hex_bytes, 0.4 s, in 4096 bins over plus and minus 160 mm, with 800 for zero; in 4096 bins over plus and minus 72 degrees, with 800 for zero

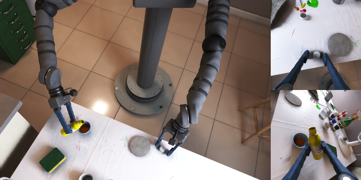R -229 1010 347, 34 61 -72, -29 -66 -70, 36. L 202 1068 279, -26 91 -31, -77 0 64, 52. Camera 1837, 5 88 48, 100 -6 0

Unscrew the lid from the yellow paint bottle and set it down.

79F7F08047FD7F97F0CA87F98007F580080080094C
